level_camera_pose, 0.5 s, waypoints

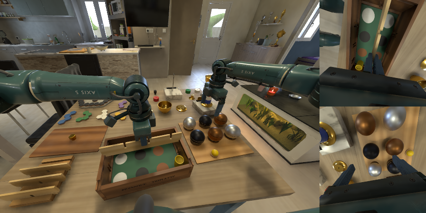R 264 335 476, 0 100 0, 23 0 -97, 110. L -59 333 257, 0 100 0, -24 1 97, 5. Base. Camera 486, 0 57 82, 100 0 0
R566584369500600500523500403110 L485583314500600500476501597005 B500500500

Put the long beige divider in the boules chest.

L486596314500600500477500597000
